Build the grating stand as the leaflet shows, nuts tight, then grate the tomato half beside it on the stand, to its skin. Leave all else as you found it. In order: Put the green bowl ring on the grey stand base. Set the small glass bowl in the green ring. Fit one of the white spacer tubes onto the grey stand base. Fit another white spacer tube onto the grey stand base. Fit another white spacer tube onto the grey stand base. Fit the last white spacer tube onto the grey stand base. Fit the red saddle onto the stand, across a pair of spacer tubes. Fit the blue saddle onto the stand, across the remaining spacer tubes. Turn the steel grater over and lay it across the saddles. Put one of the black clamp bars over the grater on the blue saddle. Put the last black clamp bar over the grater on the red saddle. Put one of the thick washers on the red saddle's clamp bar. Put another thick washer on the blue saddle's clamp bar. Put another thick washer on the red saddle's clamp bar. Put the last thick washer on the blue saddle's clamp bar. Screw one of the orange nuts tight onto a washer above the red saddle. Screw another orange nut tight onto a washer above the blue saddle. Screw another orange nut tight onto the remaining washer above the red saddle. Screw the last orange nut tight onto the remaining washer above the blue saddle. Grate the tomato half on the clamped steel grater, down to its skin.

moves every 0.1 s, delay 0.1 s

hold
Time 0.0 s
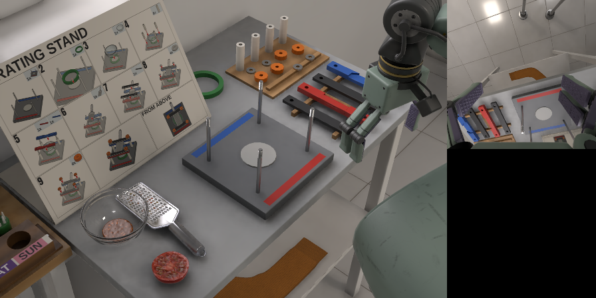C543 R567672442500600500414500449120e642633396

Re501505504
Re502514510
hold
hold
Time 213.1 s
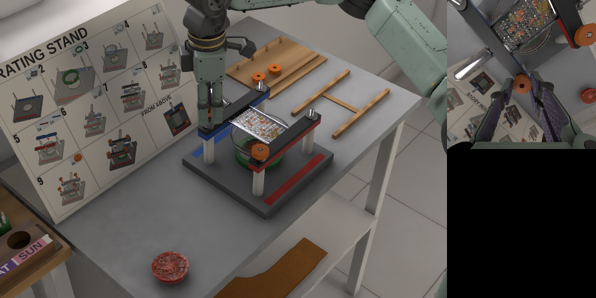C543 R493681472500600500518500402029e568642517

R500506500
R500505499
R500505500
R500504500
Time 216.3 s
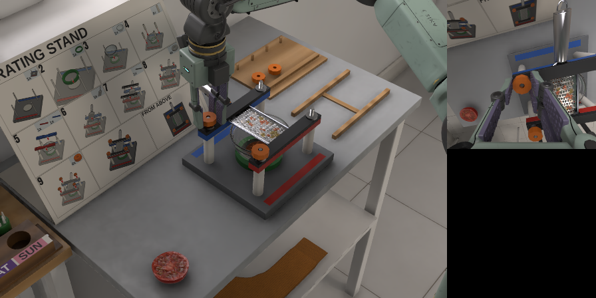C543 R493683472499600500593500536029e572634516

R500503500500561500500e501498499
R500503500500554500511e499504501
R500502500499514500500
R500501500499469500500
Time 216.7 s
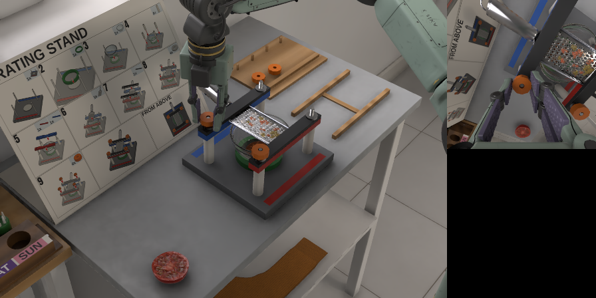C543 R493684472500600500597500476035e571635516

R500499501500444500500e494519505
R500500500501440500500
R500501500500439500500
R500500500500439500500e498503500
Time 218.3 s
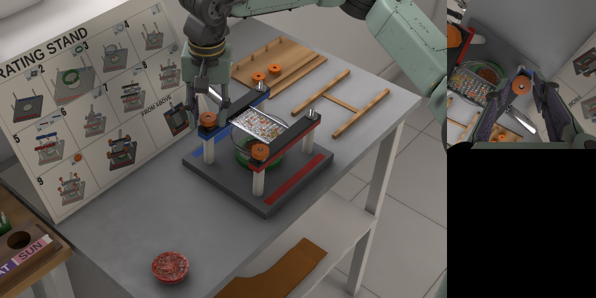C543 R493684472500600500401500490040e569642518

R500500500500439500500e501499500
R500500500500439500500
R500499500500439500500e501498500
R500500500500438500500e501498500
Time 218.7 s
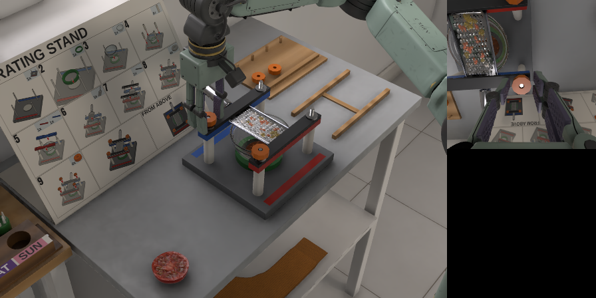C543 R494684472500600500445500417040e569643518

R500500500500439500500
R500500500500446500481
R499500500500489500500
R500501500500533500500
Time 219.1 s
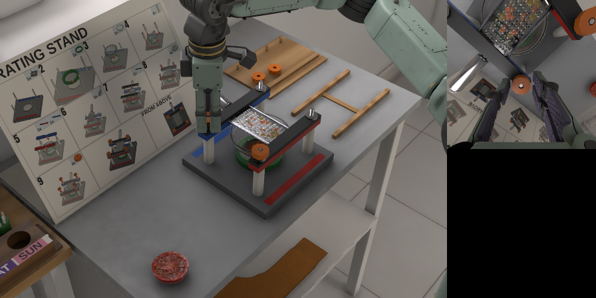C543 R493684472500600500502500400033e568645518

R501500500500556500500
R501500499500561500500
R501500499500561499500e506479495
R500500499500562500500
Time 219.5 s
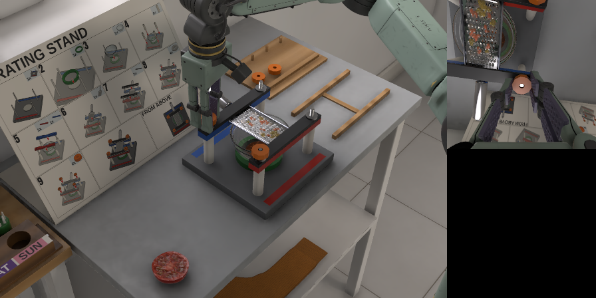C543 R493684472500600500428500431029e570638517

R500500499500562500500
R500500499500562500500e502495499
R500500499500561500500e500500500
R500500499500562500500e499504501
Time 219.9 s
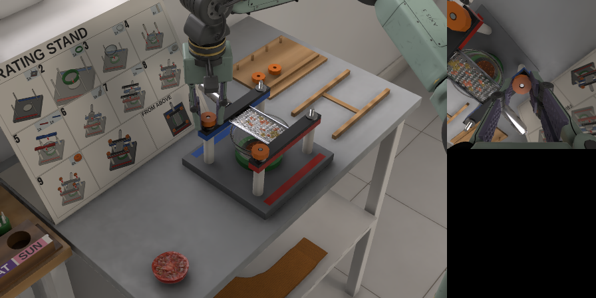C543 R494684472500600500401500512029e572634516

R499500499500562500500
R499500499500561500500e499501500
R499500499500561500500e500499500
R499500500500561500500e498504501
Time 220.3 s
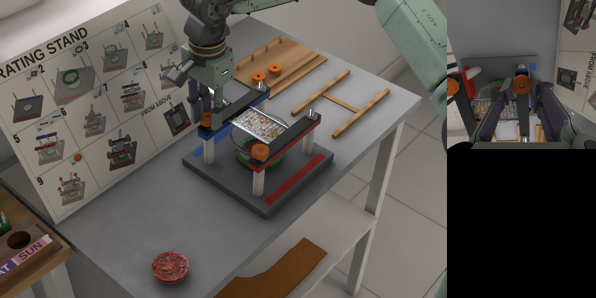C543 R494684472500600500447500585029e572634516

R499500500500562501500e500499500
R499500500500562501500e500500500
R499500500500561500500e500498499
R499500501500560500500e499502500
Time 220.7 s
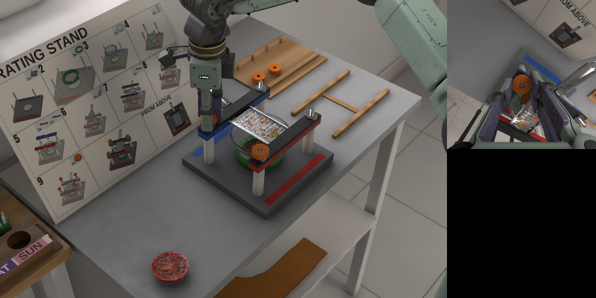C543 R494684472500600500522500598029e572634516

R499500501500560500500e500500500
R499500501500562500500e500502501
R500500501500561500500e500500500
R500500501501560500500e500498499
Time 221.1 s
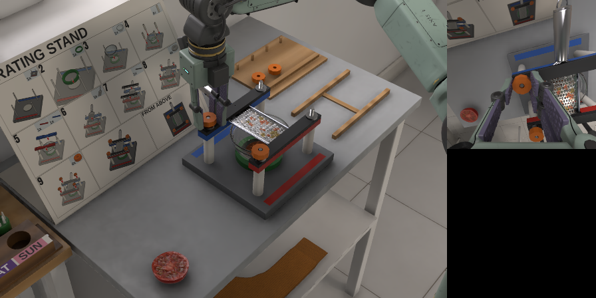C543 R493684472500600500589500545029e572634516

R500500501501561500500e500500500
R500500501500558500500
R501500501500536500500
R501500501500514500500
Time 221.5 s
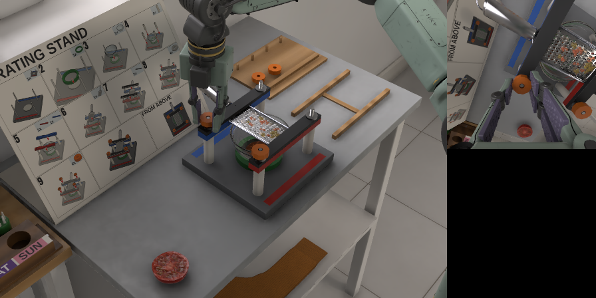C543 R493684472500600500593500463029e572632515

hold
hold
R500500500500500500500
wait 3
R501500501500475500511
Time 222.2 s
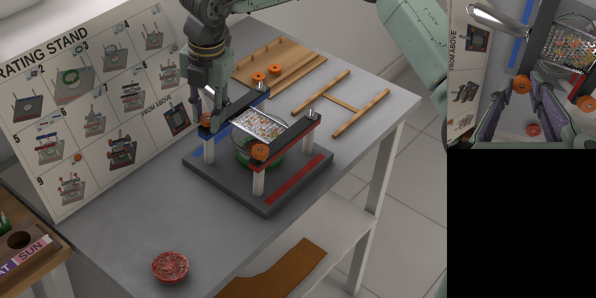C543 R493684472500600500592500460029e572632515

R501500501500450500500
R501500501500440500500
R500500500500438500500
R500500499500439500500e493519504
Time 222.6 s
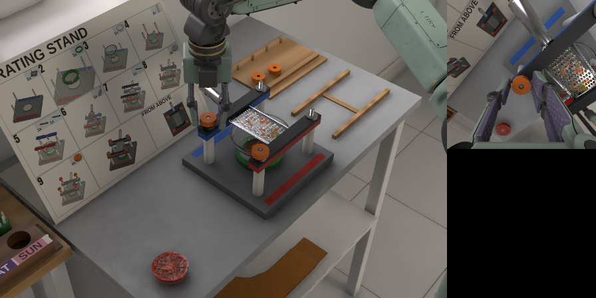C543 R494684472500600500599500515040e571637517

R500500500500438500500
R500500500500439500500e498506501
R500500500500439500500e500500500
R500500500500439500500
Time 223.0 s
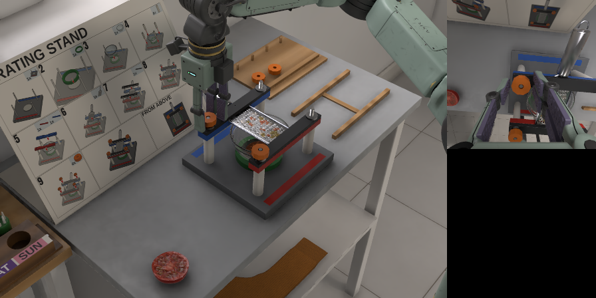C543 R493684472500600500542500591040e569642518

R500501500500438500500e501499500
R500501500500438500500
R500499500500440501500e502497500
R500500499500439500500e501498500
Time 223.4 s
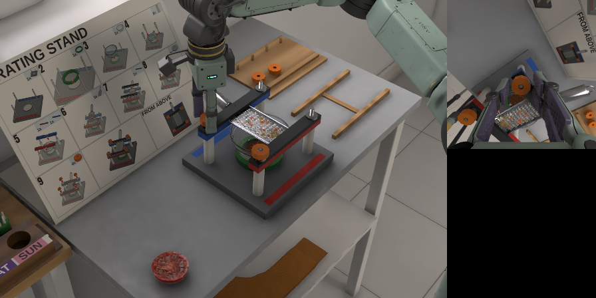C543 R494684472500600500456500590040e569643518

R500500500500439500500
R500500500500439500500e501499500
R500500500500438500500
R500499500500438500500e500500500
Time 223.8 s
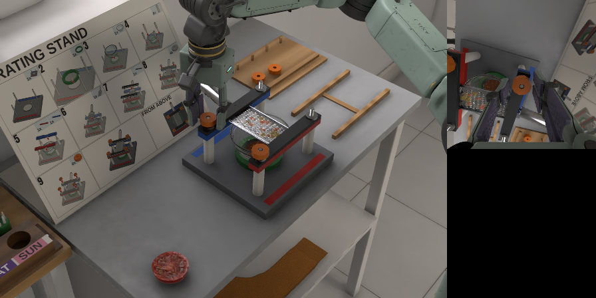C543 R493684472500600500403500523040e569643518

R500500500500439500500e501498500
R500500500500438500500
R500500500500439500500e500497499
R499500500500438500500
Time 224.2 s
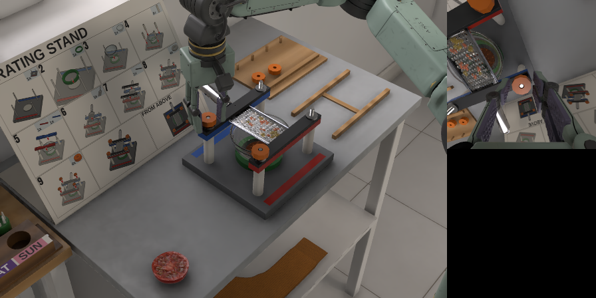C543 R494684472500600500414500449040e569643518

R500500500500440500500e500501500
R500501500500438500500e501498500
R500500500500447500482
R500499500500487500500
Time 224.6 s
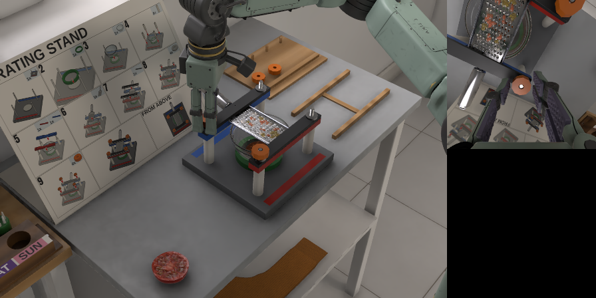C543 R493684472500600500495500400040e569643518

R500500500500532500500
R500500500500557500500
R501500500500562500500e506480495
R500500500500561500500
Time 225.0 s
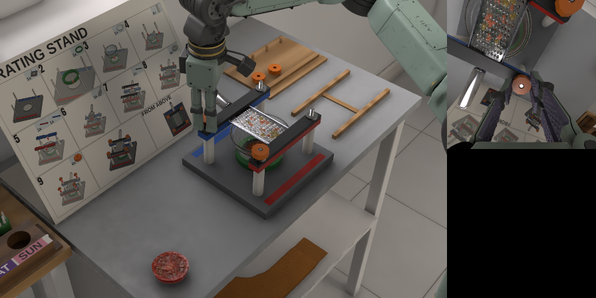C543 R493684472500600500454500411029e570638517

R500500500500562500492
R500500500500561500500e502495499
R500500500500561500500e499501500
R500500500500561500500e499503501
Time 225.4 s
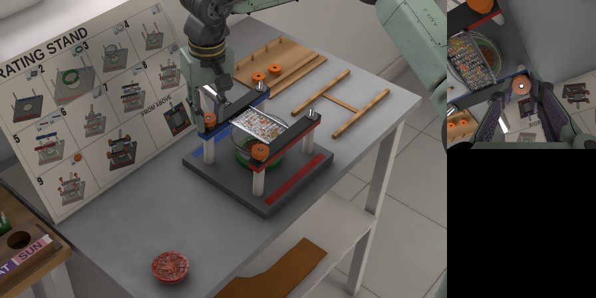C543 R493684472500600500402500480029e572634516

R500500500500561500500
R500500500500562500500e499501500
R500500500500562500500e500500500
R500500500500561500500e498504501
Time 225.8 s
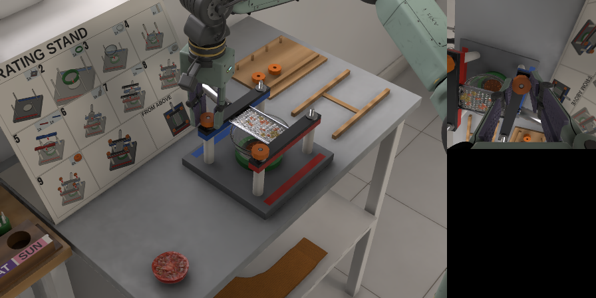C543 R494684472500600500422500563029e572634516

R500500500500562500500e500499500
R500500500500562500500e499504501
R500500500500561500500
R500500500500561500500e500501500
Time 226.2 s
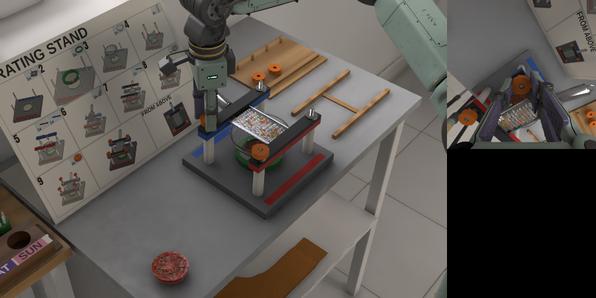C543 R494684472500600500499500600029e572634516

R500500500500562500500e500500500
R500500500500561500500e499503501
R500500500500562500500e500500500
R500500500500561500500e500499500
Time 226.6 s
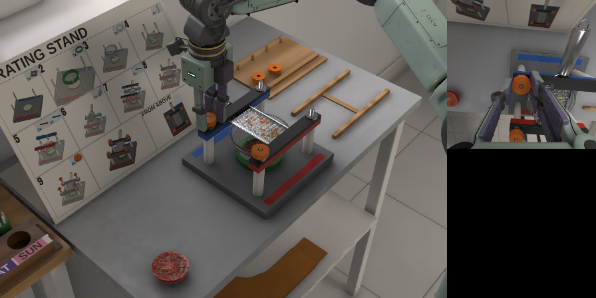C543 R494684472500600500577500564029e572634516

R500500500500562500500e500499500
R500500500500562500500e501496499
R500500500500557500500e500501500
R500500501500537500500
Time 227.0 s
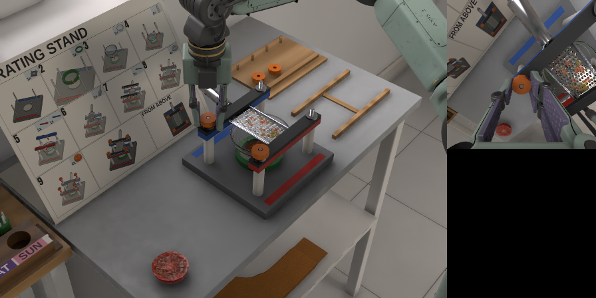C543 R493684472500600500598500482029e572634516

R500500500500515500500
hold
hold
R500500500500475500511e496511503
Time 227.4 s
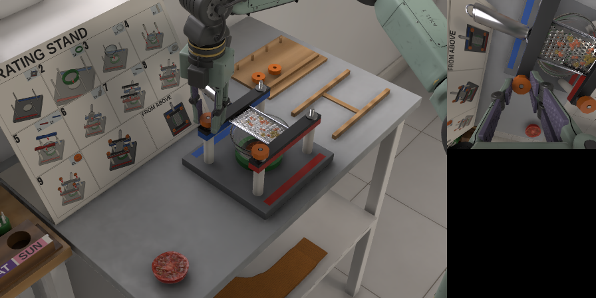C543 R493684472500600500592500460029e572634516

R500500500500450500500
R500500501500440500500
R500500501500439500500
R500500500500438500500
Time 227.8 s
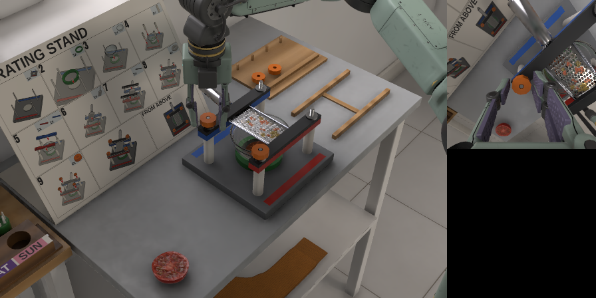C543 R493684472500600500597500526040e570641518

R500500499500439500500e498505501
R500500500500439500500
R500500500500439500500e499502500
R500501500500440500500e501497499
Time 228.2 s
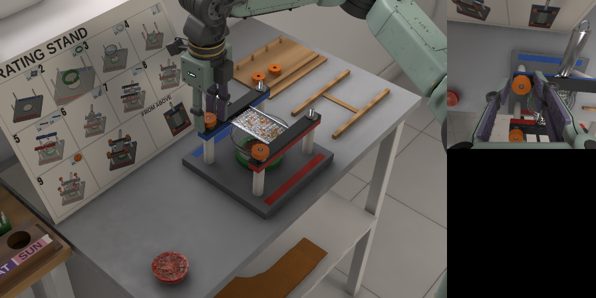C543 R493684472500600500541500591040e568643518

R500500500500439500500
R501499500500438500500e501498500
R500500500500439500500e501498500
R500500500500438500500
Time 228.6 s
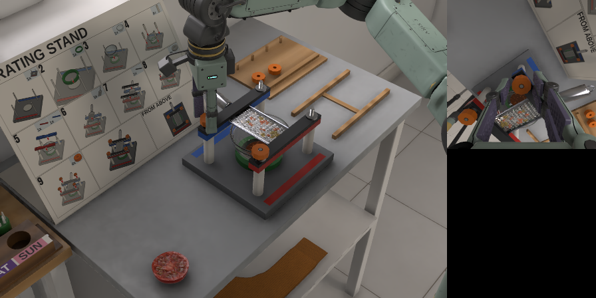C543 R494684472500600500456500590040e569642518

R500500500500440500500e501499500
R499500500500440500500
R500500500500439500500e501497500
R500501500500439500500e501498500
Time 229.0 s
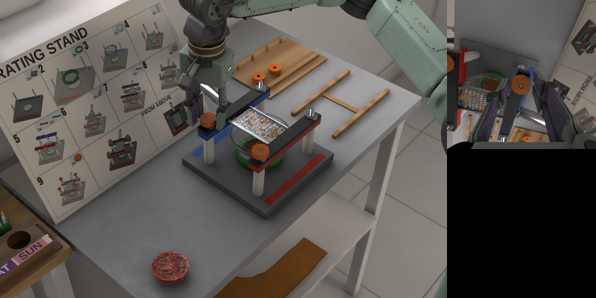C543 R493684472500600500403500523040e569643518

R500500500500439500500
R501500500500438500500e501499500
R500500500500439500500
R500499500500439500500e501498500
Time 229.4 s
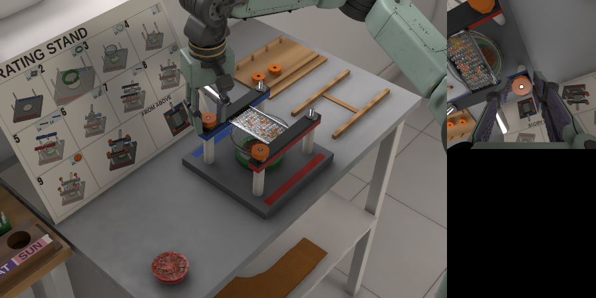C543 R493684472500600500421500439040e569643518

R500500500500439499500e500497499
R500500500500439500500
R500500500500448500482
R500501500500487500500
